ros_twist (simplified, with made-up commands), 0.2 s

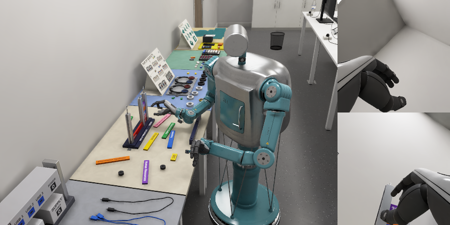R 411 -402 152, 82 -51 -27, 3 -44 90, 23, tips 15 21 125, 15 73 126, 7 44 74. L 542 236 221, 69 70 -17, -13 -12 -98, 32, tips 14 -23 125, 21 -70 125, 4 -70 125. Base. Camera 1105 1110 1005, -41 -78 -47, -87 49 -6

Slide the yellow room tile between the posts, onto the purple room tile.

right_twist: {linear: {x: 0.039, y: 0.111, z: -0.041}, angular: {x: 0.68, y: -0.03, z: 0.29}}
right_gripper: {position: 0.023}
right_thumb: {thumb_x: 0.000, thumb_y: 0.000, thumb_z: 0.000}
right_index: {index_x: 0.000, index_y: 0.000, index_z: 0.000}
right_middle: {middle_x: 0.000, middle_y: 0.000, middle_z: 0.000}
left_twist: {linear: {x: 0.000, y: 0.000, z: 0.000}, angular: {x: 0.00, y: 0.00, z: 0.00}}
left_gripper: {position: 0.032}
left_thumb: {thumb_x: 0.000, thumb_y: 0.000, thumb_z: 0.000}
left_index: {index_x: 0.000, index_y: 0.000, index_z: 0.000}
left_middle: {middle_x: 0.000, middle_y: 0.000, middle_z: 0.000}
cmd_vel: {linear: {x: 0.000, y: 0.000}, angular: {z: 0.00}}
